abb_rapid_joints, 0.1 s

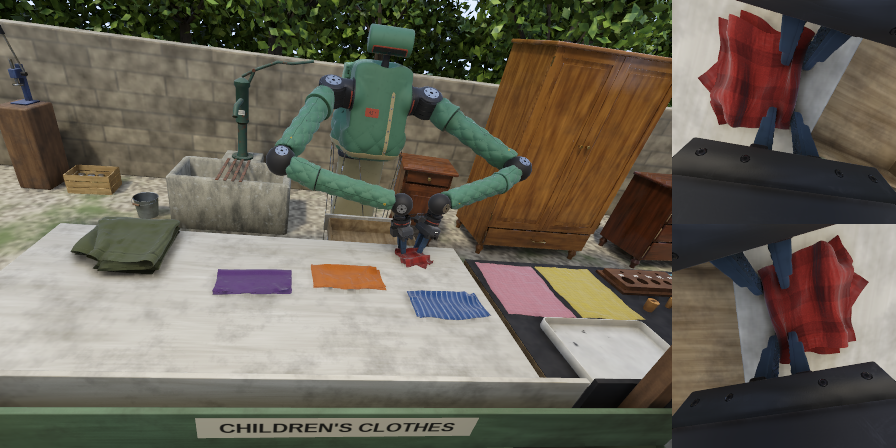R joints 66 27 -92 102 67 -69 -25, 683 68 817, 3 22 -97, 98 19 8, 14. L joints 61 48 -88 113 63 -66 -13, 668 144 816, 12 -22 -97, -98 -19 -7, 22. Torso joints 763. Base. Camera 1838 -406 1565, -86 14 -48, 9 99 12
T_ROB_R: MoveAbsJ [65.7,26.8,-91.7,102.0,66.7,-69.3,-24.8], vmax, fine, tool0;
T_ROB_R: g_MoveTo 14.4;
T_ROB_L: MoveAbsJ [61.0,48.4,-87.7,113.0,62.8,-65.6,-12.6], vmax, fine, tool0;
T_ROB_L: g_MoveTo 21.9;
Set_torso [763.4];
Set_base [0.0,0.0,0.0];

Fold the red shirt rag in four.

T_ROB_R: MoveAbsJ [65.6,26.8,-91.8,101.7,67.0,-69.3,-25.0], vmax, fine, tool0;
T_ROB_R: g_MoveTo 12.7;
T_ROB_L: MoveAbsJ [61.0,48.4,-87.8,112.8,62.9,-65.5,-12.6], vmax, fine, tool0;
T_ROB_L: g_MoveTo 14.8;
Set_base [-0.1,-0.1,0.0];
